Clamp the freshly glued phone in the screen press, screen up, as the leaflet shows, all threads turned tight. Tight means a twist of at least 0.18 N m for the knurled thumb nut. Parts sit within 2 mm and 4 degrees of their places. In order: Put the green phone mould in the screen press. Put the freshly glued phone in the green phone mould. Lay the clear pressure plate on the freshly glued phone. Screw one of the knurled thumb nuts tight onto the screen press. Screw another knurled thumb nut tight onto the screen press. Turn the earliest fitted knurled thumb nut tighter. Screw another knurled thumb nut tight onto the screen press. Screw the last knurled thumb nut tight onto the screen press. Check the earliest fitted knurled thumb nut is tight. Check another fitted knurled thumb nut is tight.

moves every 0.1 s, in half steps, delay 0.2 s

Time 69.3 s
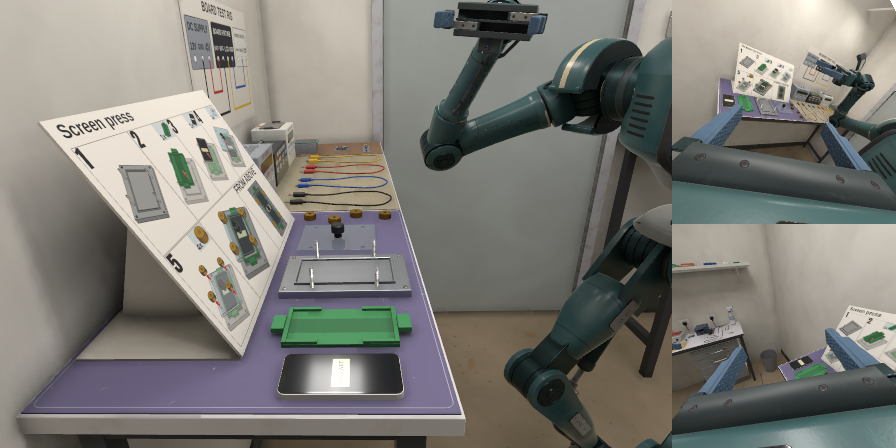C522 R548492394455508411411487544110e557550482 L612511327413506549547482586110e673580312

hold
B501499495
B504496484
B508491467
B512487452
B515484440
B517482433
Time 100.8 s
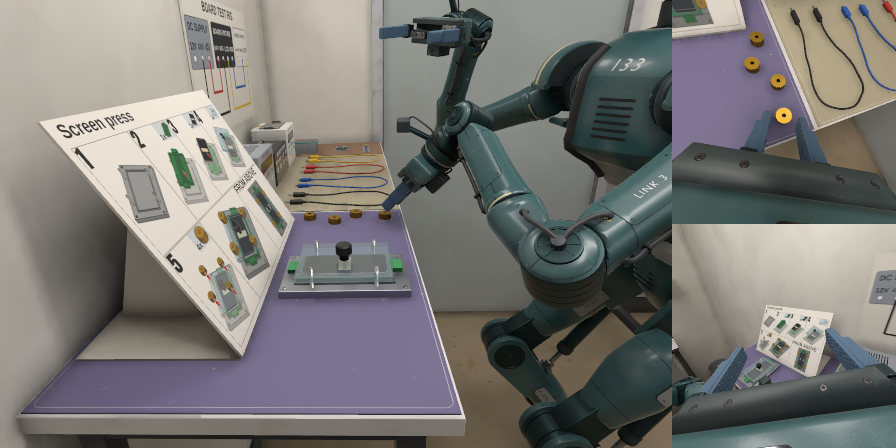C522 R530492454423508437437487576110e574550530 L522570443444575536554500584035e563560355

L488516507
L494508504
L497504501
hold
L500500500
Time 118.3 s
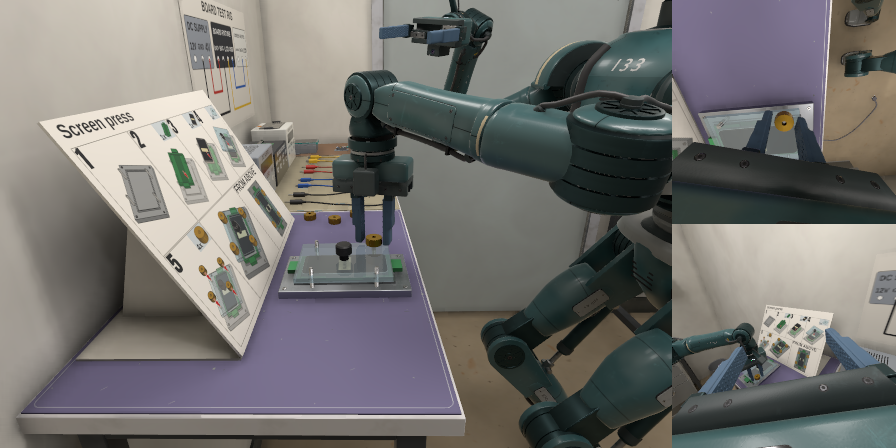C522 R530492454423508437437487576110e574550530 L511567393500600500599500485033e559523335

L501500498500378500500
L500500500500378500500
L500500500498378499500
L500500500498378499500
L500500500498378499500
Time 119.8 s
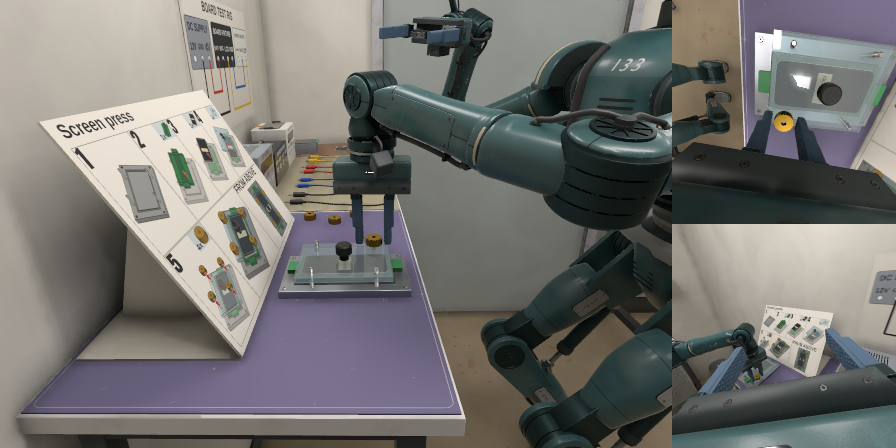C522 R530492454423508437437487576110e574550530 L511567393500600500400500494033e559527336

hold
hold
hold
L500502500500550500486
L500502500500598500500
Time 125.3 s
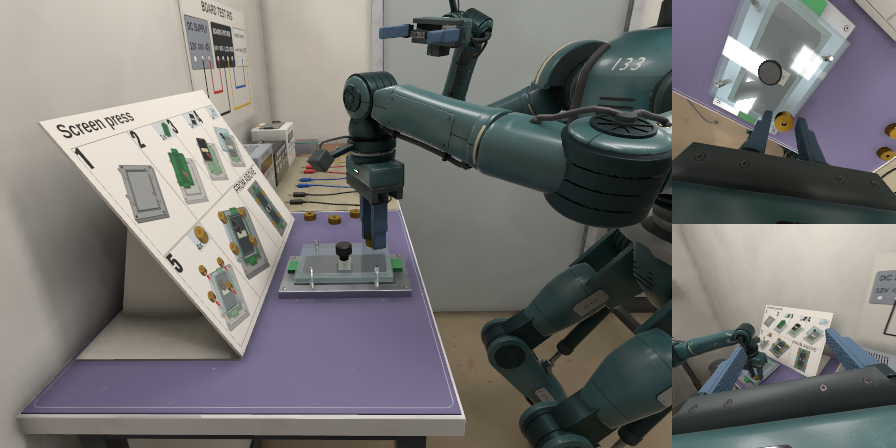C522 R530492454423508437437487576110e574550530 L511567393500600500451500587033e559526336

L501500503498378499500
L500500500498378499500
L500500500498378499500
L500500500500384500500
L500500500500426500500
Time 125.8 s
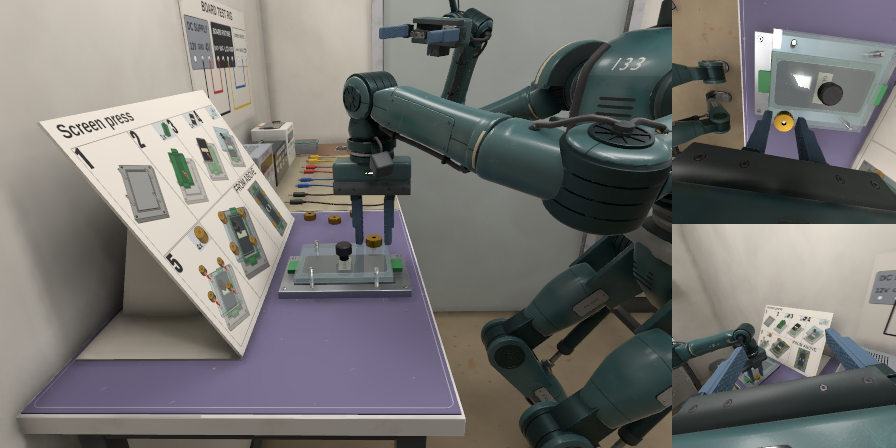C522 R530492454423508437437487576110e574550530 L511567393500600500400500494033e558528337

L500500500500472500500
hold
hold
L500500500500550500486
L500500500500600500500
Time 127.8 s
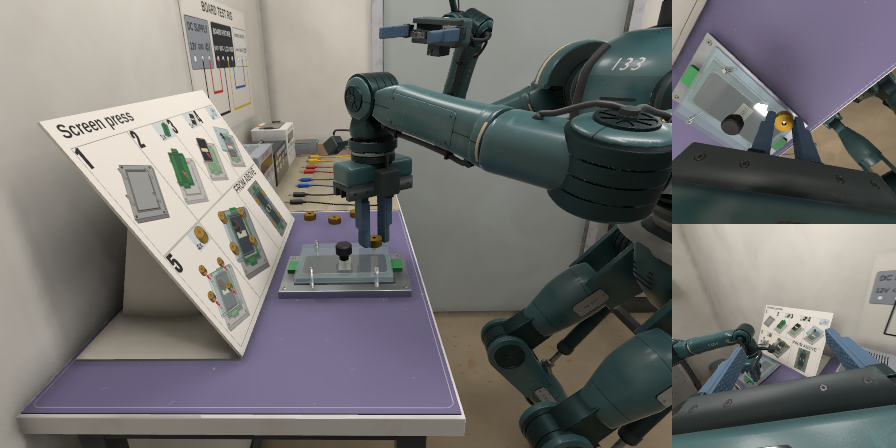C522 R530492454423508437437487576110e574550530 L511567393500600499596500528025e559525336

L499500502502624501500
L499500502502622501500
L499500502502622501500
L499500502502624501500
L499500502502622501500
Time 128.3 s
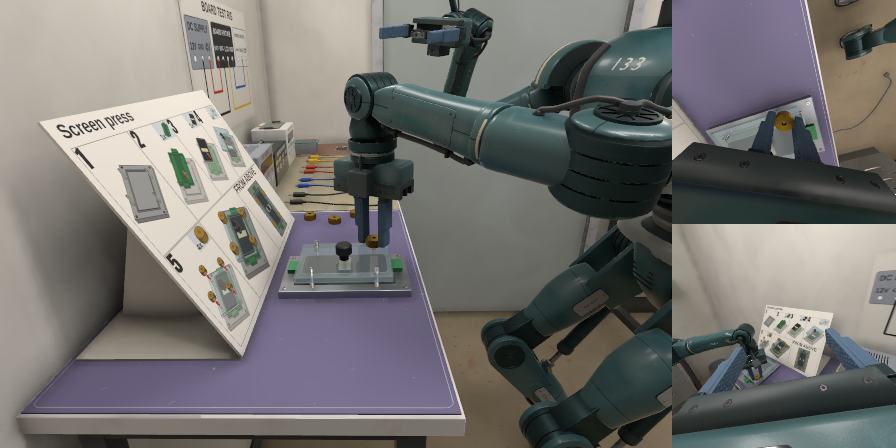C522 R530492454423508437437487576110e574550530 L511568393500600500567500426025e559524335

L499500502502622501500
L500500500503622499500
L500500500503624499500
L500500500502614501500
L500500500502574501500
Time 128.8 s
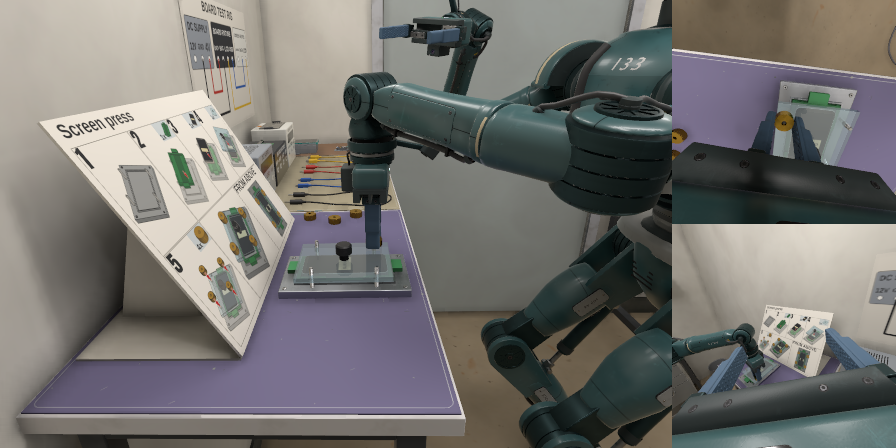C522 R530492454423508437437487576110e574550530 L511568393500600500463500407025e559523335

hold
hold
L500500500500500500500
L500500500500500500511
hold
hold
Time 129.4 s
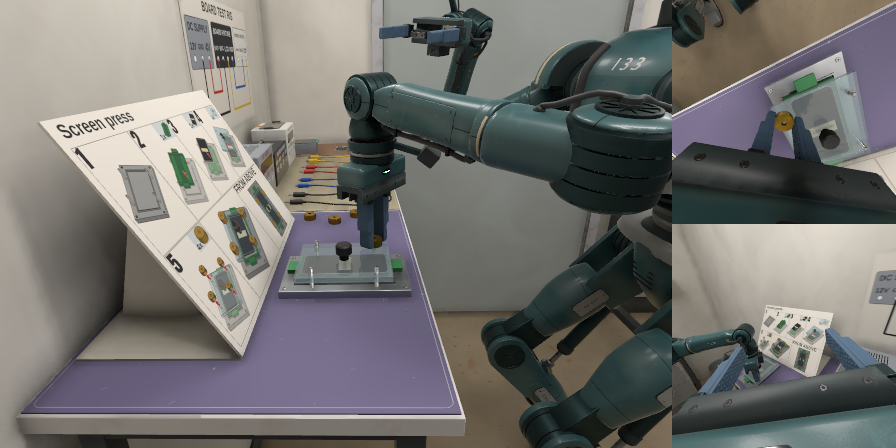C522 R530492454423508437437487576110e574550530 L511568393500600500435500424025e559523335

hold
hold
L499494502
L498486504499494497500
L498474510496478494500
L496466518494460490500
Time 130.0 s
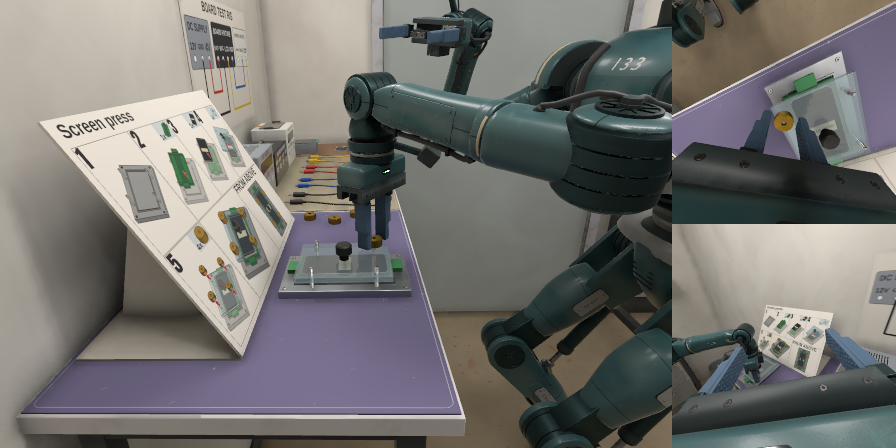C522 R530492454423508437437487576110e574550530 L511567393500600500435500424036e558522336

Re498500499 L494464532493440486500e477466549
L492464540493424481500e476456560
L490464544493416477500e482450562
L489464546498414477500e482462562
L488464548501414479500e486478553
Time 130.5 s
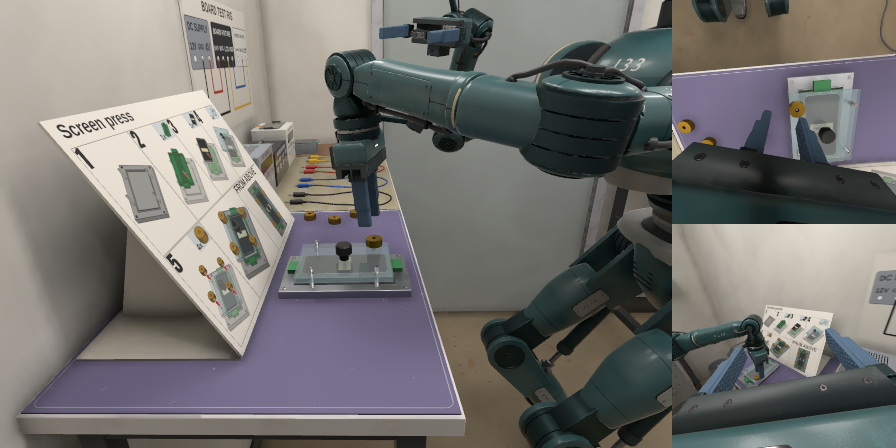C522 R530492454423508437437487576110e574550530 L509558400513599498480501402036e553513349

L488464548504414478500
L485464550508414477500
L482466551512414479500
L482478551515414483500
L480492551516414485500
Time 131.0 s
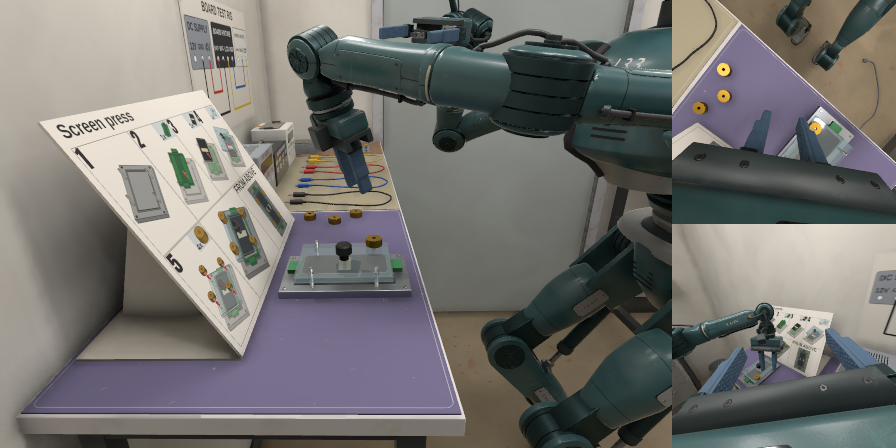C522 R530492454423508437437487576110e574550530 L506548413528594519556500417036e551510360

L477512549519414489500
L474524550522414491500
L472532549522414495500
L471534548521414499500
L469536543521414501500
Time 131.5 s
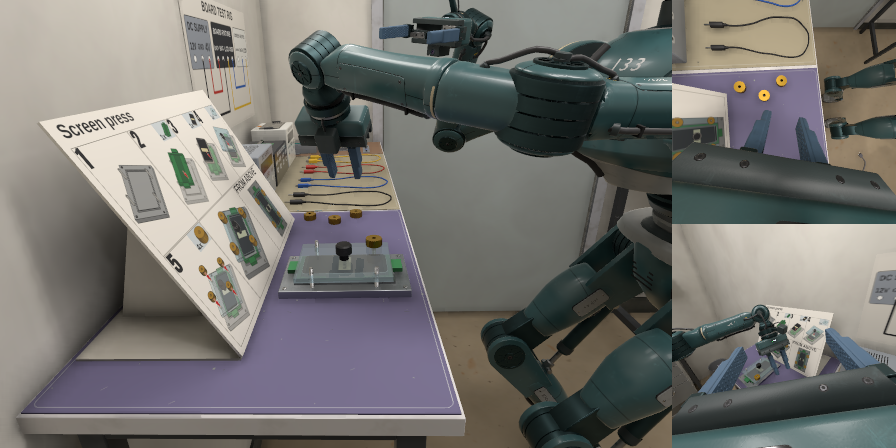C522 R530492454423508437437487576110e574550530 L500550427509585552598500482036e553517349

L469536538522416506500
Re500498500 L470532535518420509500e505508485
L474530532515426510500e500524504
L477532529515432511500e495542520
L477536525512438512500
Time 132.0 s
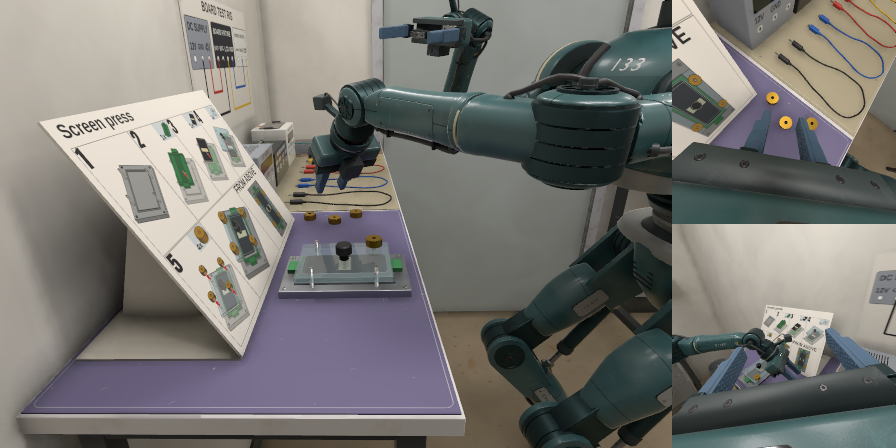C522 R530492454423508437437487576110e574550530 L492558438463573557584501554036e555521344

L481532517510450511500
L489524510506470507500
L495514502503486504500
L496508498
L500506500500498500500
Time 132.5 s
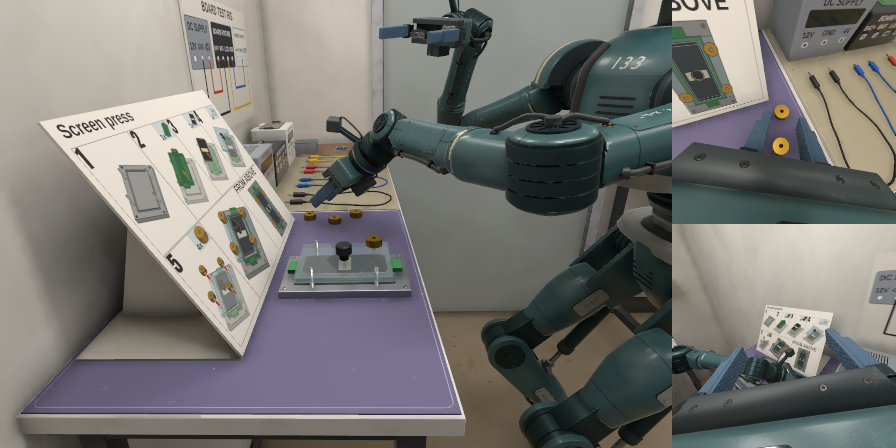C522 R530492454423508437437487576110e575550530 L488566443436564542555500584036e553529350

hold
L500500500
hold
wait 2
L494504504
L488512506
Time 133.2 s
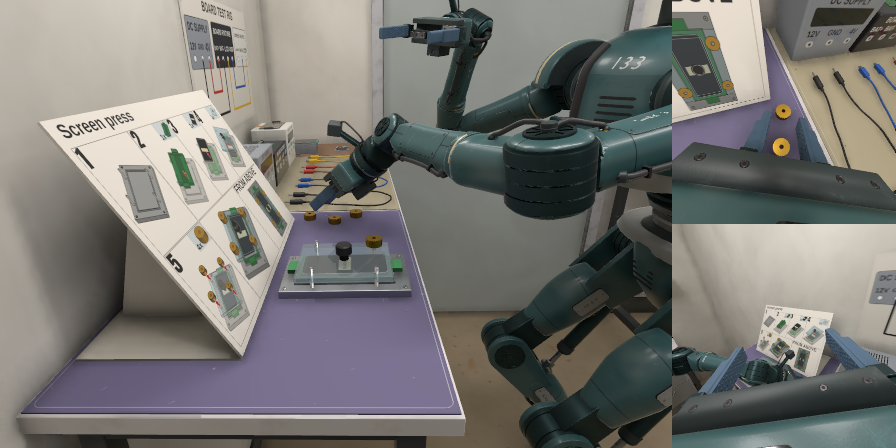C522 R530492454423508437437487576110e575550530 L488567443436564541554500584036e553530351

L483522512
L478526514
L475526515
L478522514
L486514511
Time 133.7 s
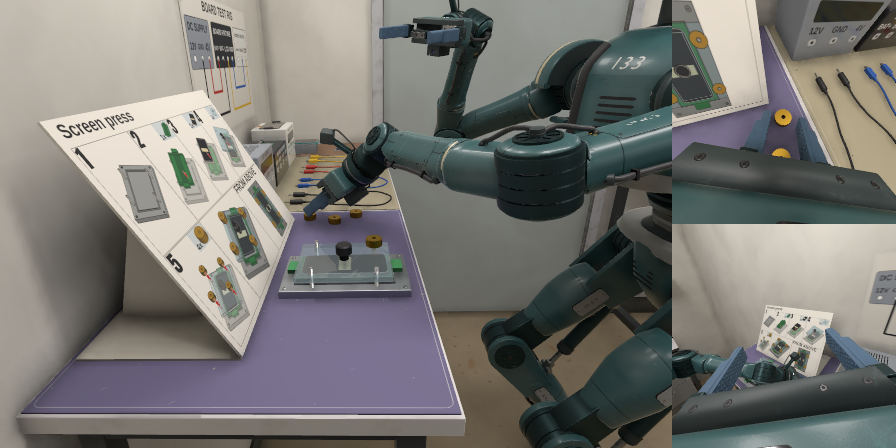C522 R530492454423508437437487576110e575550530 L483572446436565541554500584036e552532356

L491508505
hold
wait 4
L500500500500500500484
hold
hold
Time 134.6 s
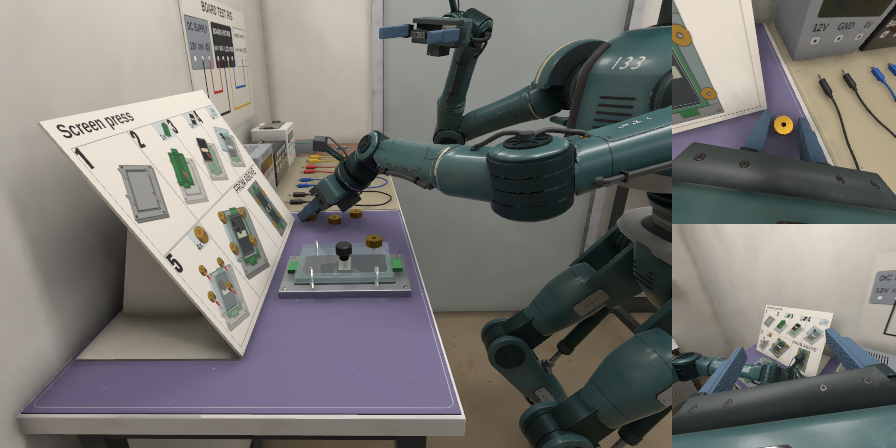C522 R530492454423508437437487576110e575550530 L481574447436564541554500584036e552533358

hold
hold
L500500500500500500494
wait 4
L503496499
L506492496
L510486487
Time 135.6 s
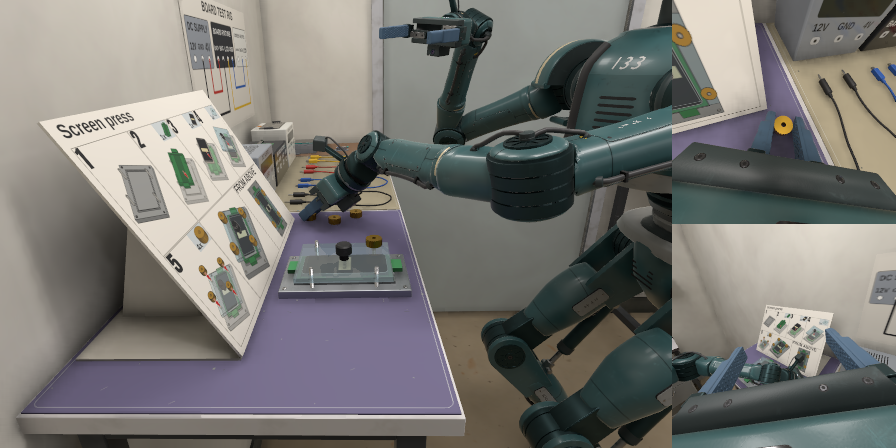C522 R530492454423508437437487576110e575550530 L481574447436565541554500584025e552533358

L516478470
L518472444
L517470417e521476419
L514472396
L512474386
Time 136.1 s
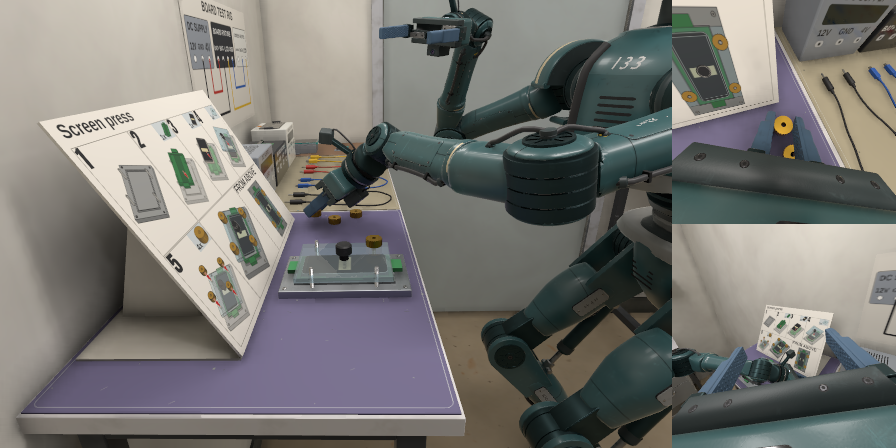C522 R530492454423508437437487576110e575550530 L485568436435564541554500584025e555530346

L512474382
L513474380e559480408
L513476380e561474418
L513476380
L512476382500500500500
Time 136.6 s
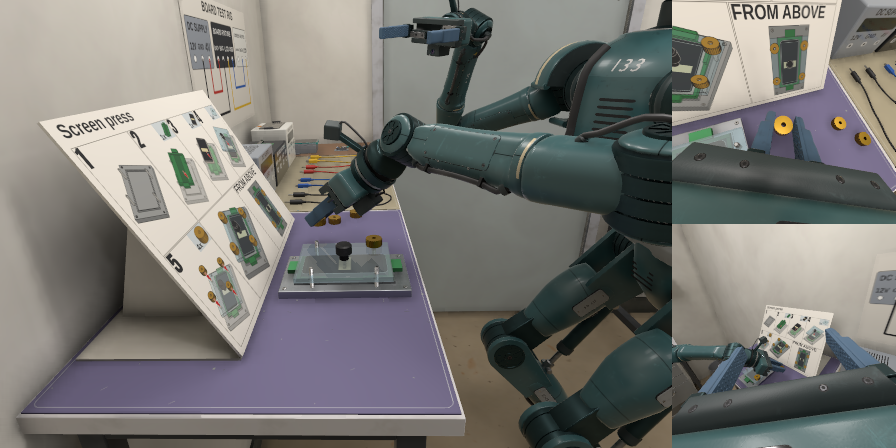C522 R530492454423508437437487576110e574550530 L488561405436564541554500584025e569525321

L512474382
L510480390
L510492403
L507510428
L503526461
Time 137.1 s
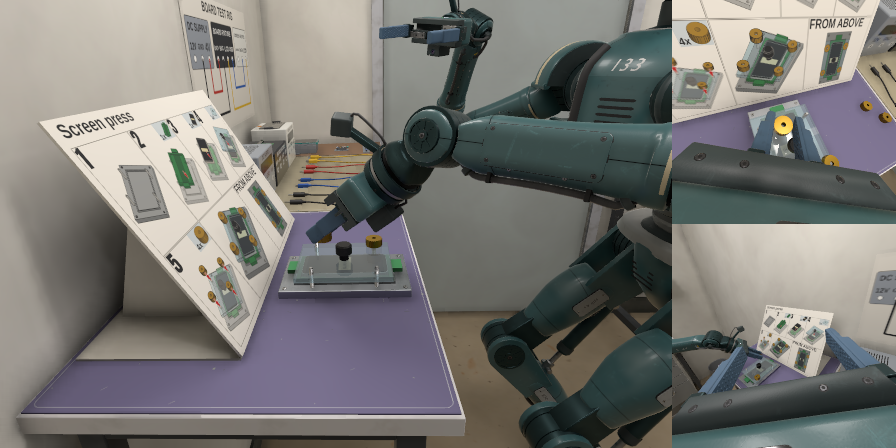C522 R530492454423508437437487576110e574550530 L491556375436564541554500584025e586522306

L499528484
L500522496
L501510498
hold
hold
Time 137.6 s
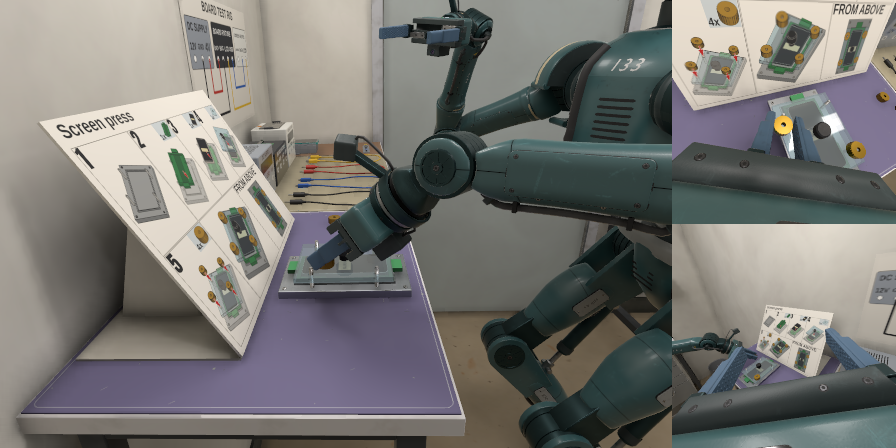C522 R530492454423508437437487576110e574550530 L491561370436564541554500584025e589523304

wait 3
L489500508e488492506
L480502515
L475500515
L479502512
L488504507
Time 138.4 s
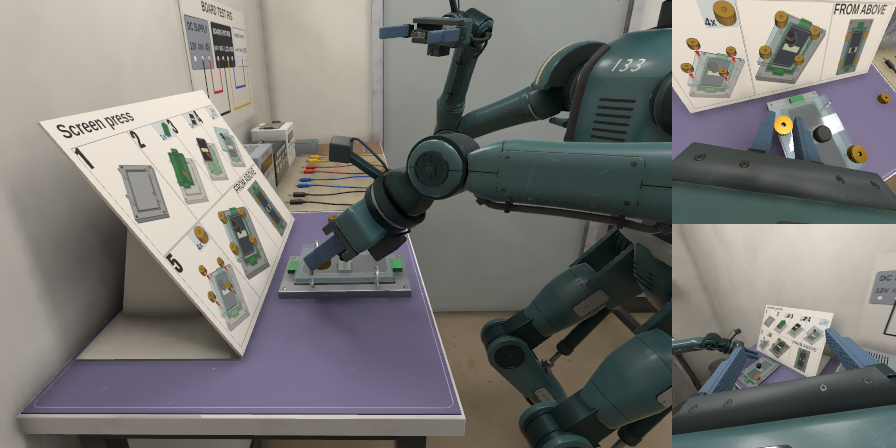C522 R530492454423508437437487576110e574550530 L489562372436565541554500584025e586523306

L493506506
L497508501
L500508500
L500510500
L500510500
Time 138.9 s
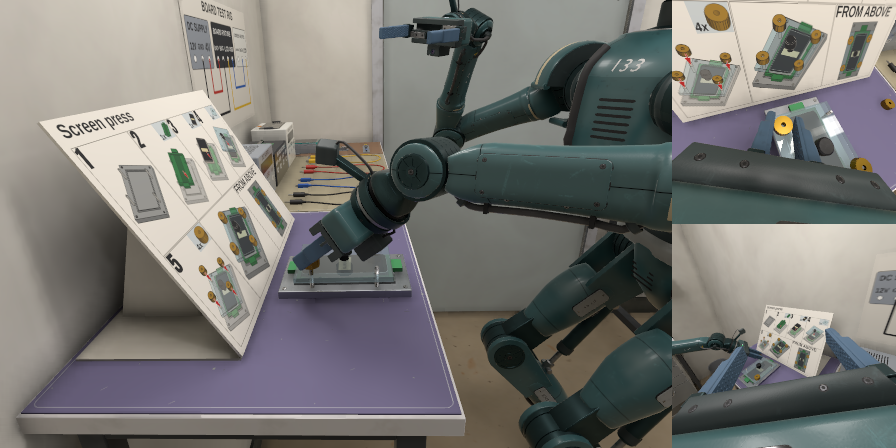C522 R530492454423508437437487576110e574550530 L486564373436565541554500584025e584524308

hold
hold
L500498500
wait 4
L500496500
hold
hold
L500496500498500499513
L500498500496500494500
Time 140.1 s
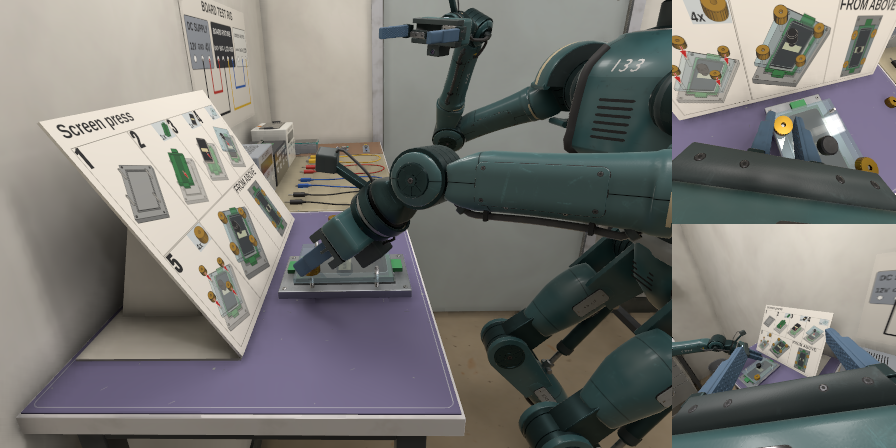C522 R530492454423508437437487576110e574550530 L486565373436565541554500584025e584524308

L502506501489500481500
L502508501482496467500
L503506499479468455500
L504506497477436445500
L504504495483412439500
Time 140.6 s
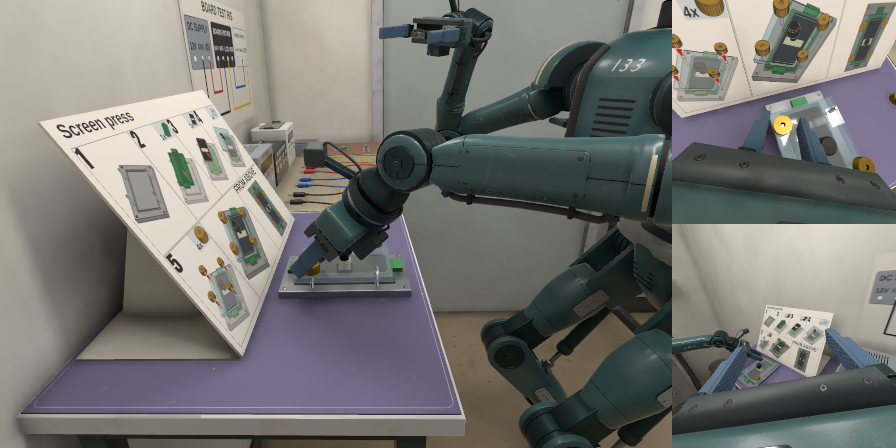C522 R530492454423508437437487576110e574550530 L486565373447578532551499586038e576520313

L506502496492400437500
L507502499503396442500
L506500501511398450500
L504500502514398467500
L502500501509396482500
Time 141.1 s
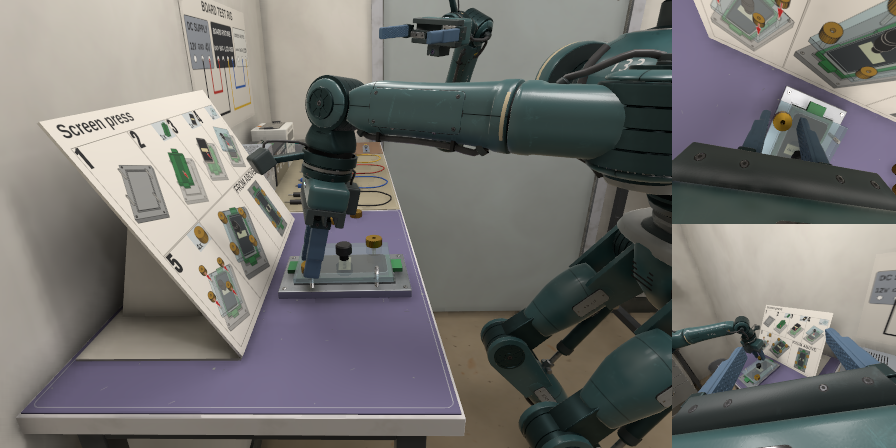C522 R530492454423508437437487576110e574550530 L487566372487599497469499595038e558515336

L503500499503396493500e495494511
L500500500501396498500
L498500499500396500500
L498502499500396500500
L500500500500396500500
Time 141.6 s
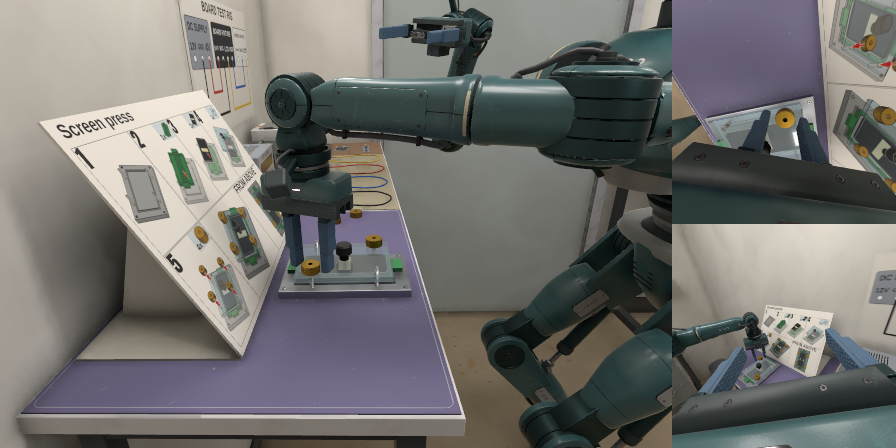C522 R530492454423508437437487576110e574550530 L488566372500600500405500530038e556514341

L501500498499398497500
L501500498499406497500
L500500500500420500500
L500500500500442500500
L500500500500464500500
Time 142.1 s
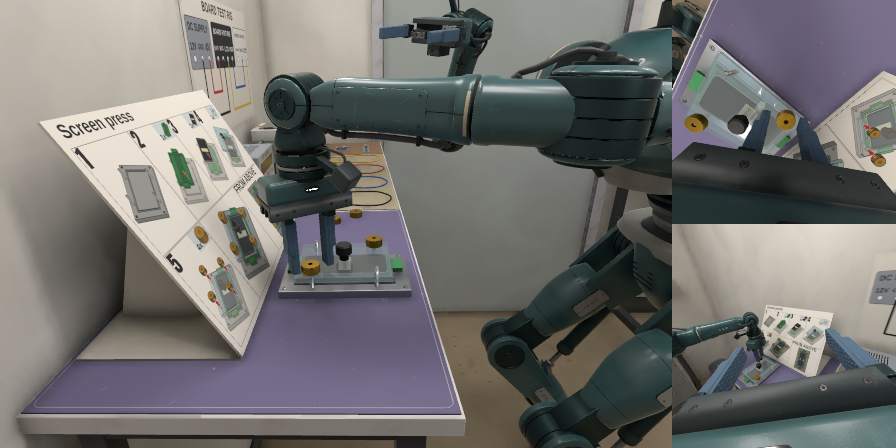C522 R530492454423508437437487576110e574550530 L488566372500600500417500444038e556514340

L500500500500484500500
L500500500
hold
L500500500500500500500
hold
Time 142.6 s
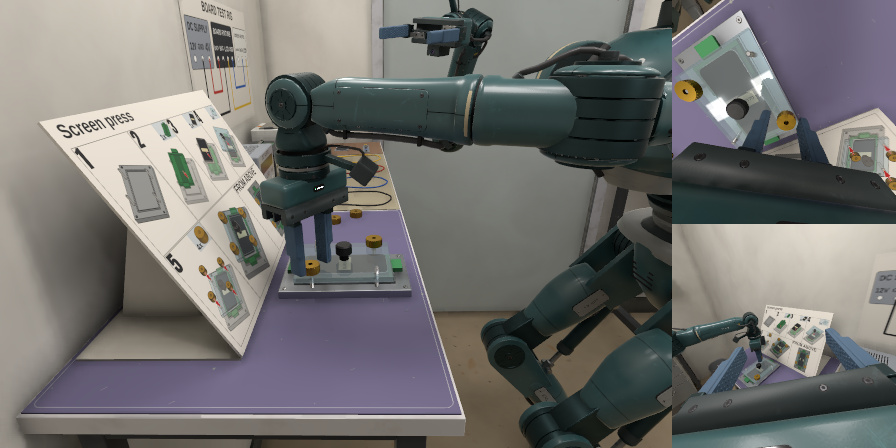C522 R530492454423508437437487576110e574550530 L488566372500600500432500426038e556514340

hold
hold
hold
L500502500
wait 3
L498502499500548500481
L497502496500598500500
L497502496500620500500
L498500499501622503500
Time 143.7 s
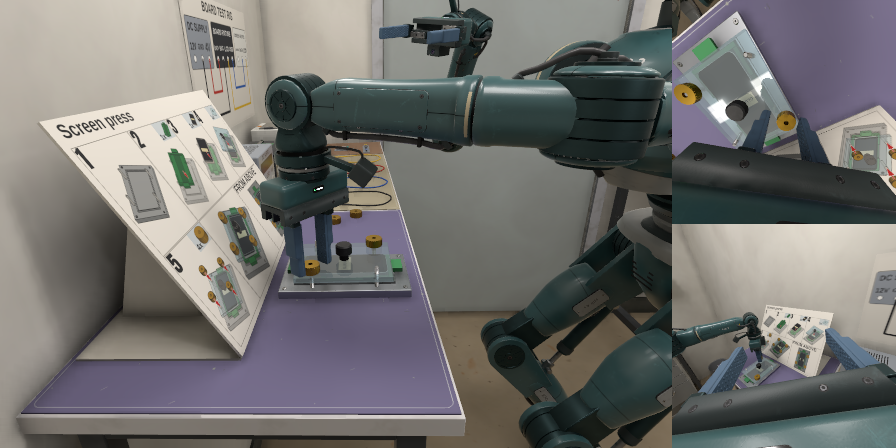C522 R530492454423508437437487576110e574550530 L487567372500600500417500444034e556515341

L499500502501624503500
L500502500502622501500
L500502500502622501500
L498502499501622503500
L497502501501624503500
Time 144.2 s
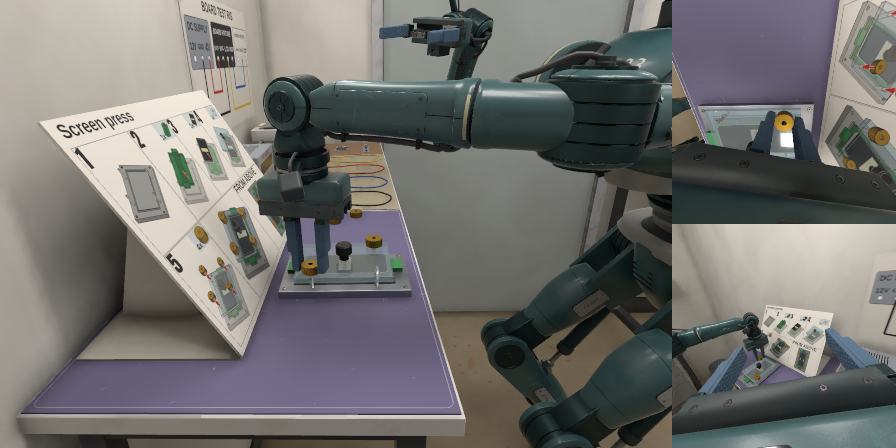C522 R530492454423508437437487576110e574550530 L487567371501600500413500549025e556515341

L497502501501624503500
L497502501501622503500
L497502501502622501500
L499502502502624501500
L499502502501622503500
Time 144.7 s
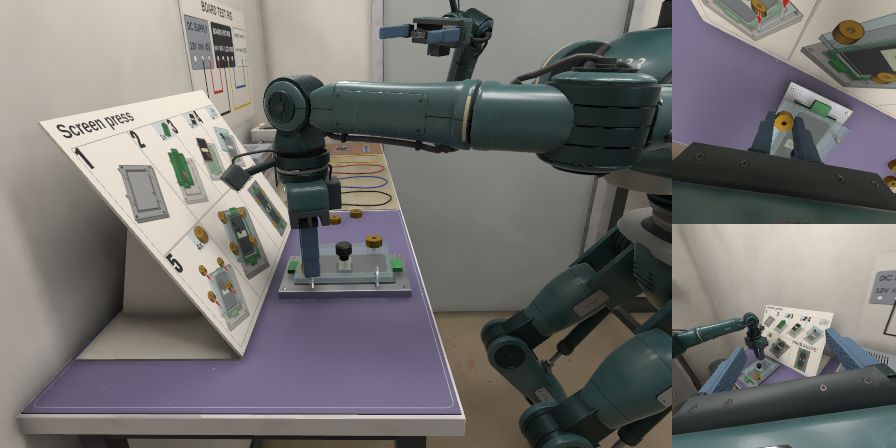C522 R530492454423508437437487576110e574550530 L487567371500600500506500600025e556516341

L500500500501622503500
L500500500502622501500e500492500
L500500500500624500500
L500502500500624500500
L498502499502622501500
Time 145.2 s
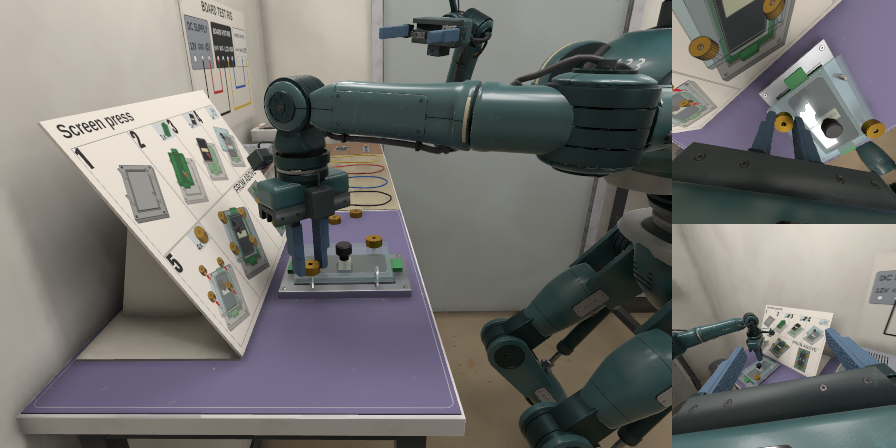C522 R530492454423508437437487576110e574550530 L487567372500600500592500538025e556515341

L498502499502622501500
L498502499502622501500
L498502499501622503500
L498502499501622503500
L497502501501622503500
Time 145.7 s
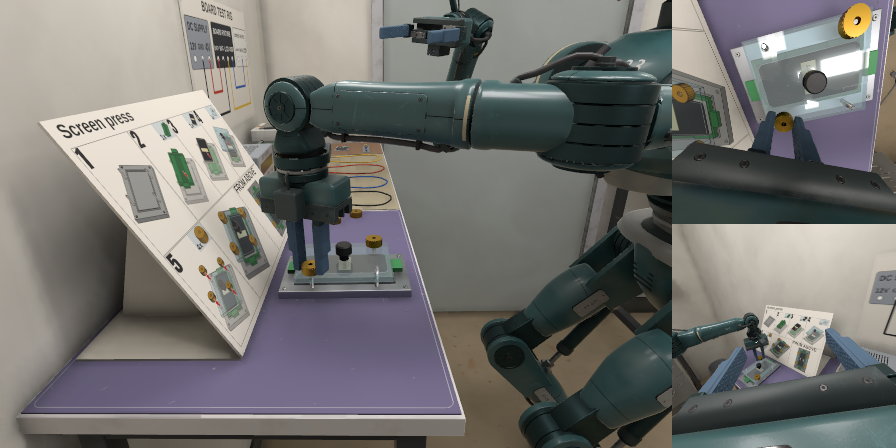C522 R530492454423508437437487576110e574550530 L487567372500600500567500426025e556515341

L497502501502624501500
L497502501502616501500
L497502501502574501500
hold
hold
